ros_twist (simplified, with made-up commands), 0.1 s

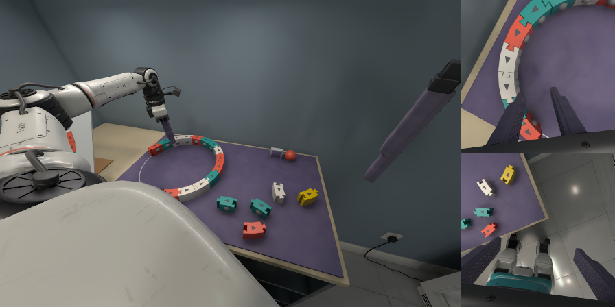R 371 -42 336, 0 0 -100, 0 -100 0, 128. L 342 666 91, 8 -3 -100, -34 -94 0, 44. Base. Head 46 40. Camera 129 61 489, 53 55 -64, 72 -70 0

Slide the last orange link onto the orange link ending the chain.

right_twist: {linear: {x: 0.000, y: 0.000, z: 0.000}, angular: {x: 0.00, y: 0.00, z: 0.00}}
right_gripper: {position: 0.128}
left_twist: {linear: {x: 0.134, y: -0.234, z: 0.001}, angular: {x: 0.04, y: 0.03, z: -1.77}}
left_gripper: {position: 0.044}
cmd_vel: {linear: {x: 0.000, y: 0.000}, angular: {z: 0.00}}
head: {pan: 0.00, tilt: 0.00}
